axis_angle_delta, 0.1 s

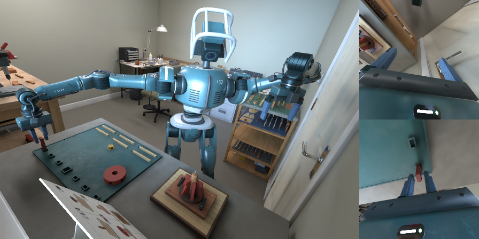R 238 -778 75, -1 -1 -100, 74 -67 0, 26. L 399 220 320, 0 0 -100, 0 100 0, 110. Base. Camera 943 -261 575, -88 15 -46, 11 99 10

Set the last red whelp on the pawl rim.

right position: 0.0 0.0 0.0; gripper: 0.1
